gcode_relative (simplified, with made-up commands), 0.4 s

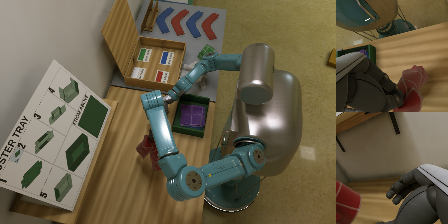R 491 65 176, -7 88 -47, 100 8 -1, 45, tips 15 17 124, 21 77 125, 4 77 126. L 455 232 348, 44 33 -84, 67 50 55, 0, tips 16 -42 123, 22 -48 125, 6 -43 123. Base. Camera 283 638 1256, 13 -50 -85, -97 -25 0

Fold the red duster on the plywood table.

T1 G91 G1 X0.0 Y0.0 Z0.0 A0.0 B0.0 C0.0 S45.2
T2 G91 G1 X-3.1 Y-2.3 Z1.8 A1.0 B-1.9 C-13.8 S0.5
